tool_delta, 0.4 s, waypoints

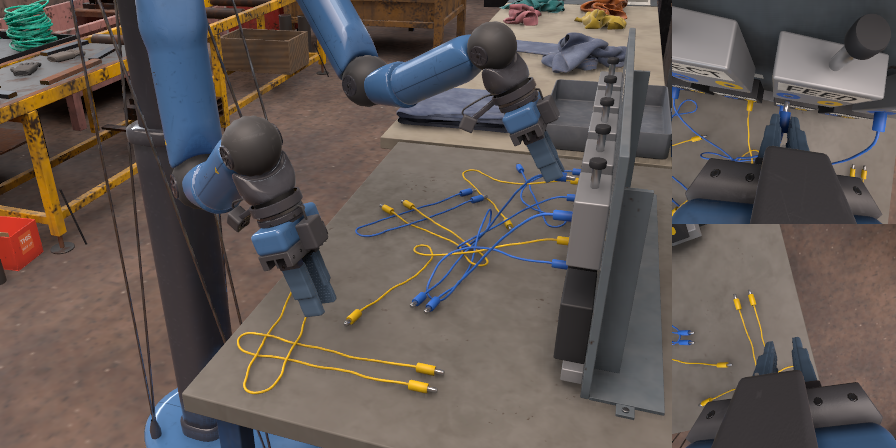R -43 509 767, 33 93 -17, -45 -1 -89, 24. L 335 446 1031, 46 87 -18, -37 0 -93, 13. Base. Camera 681, -2 46 89, 100 4 0

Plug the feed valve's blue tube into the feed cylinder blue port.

R500500500501500500500 L510500506499501501487 B501500500
